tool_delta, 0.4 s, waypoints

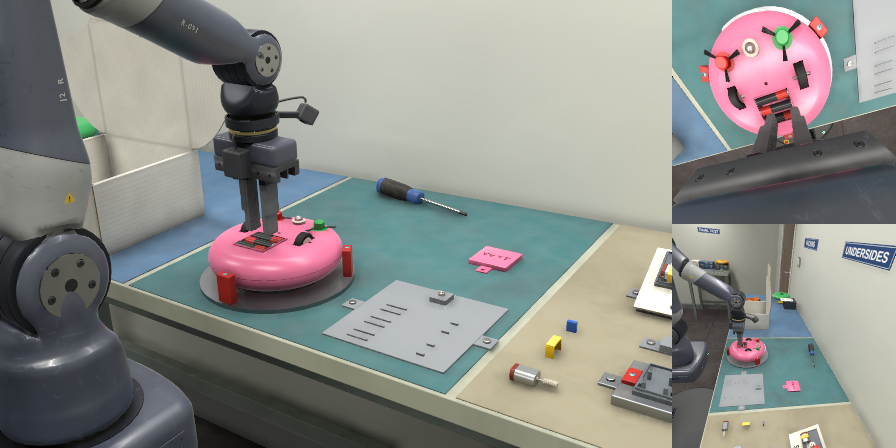R -118 365 952, 0 100 2, 78 1 -62, 22. Base. Camera 464, -2 36 93, 100 5 0

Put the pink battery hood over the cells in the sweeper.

R549544486500520557541 B500500500
